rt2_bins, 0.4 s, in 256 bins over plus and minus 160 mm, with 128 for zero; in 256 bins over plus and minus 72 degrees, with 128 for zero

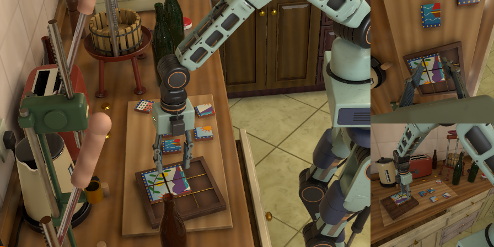R 525 287 75, 9 3 -100, -93 -36 -9, 60. Base. Camera 324 1401 1100, 11 -78 -62, -99 -8 -7

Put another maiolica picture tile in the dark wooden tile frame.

0 136 80 137 128 131 126 132 128 128 128
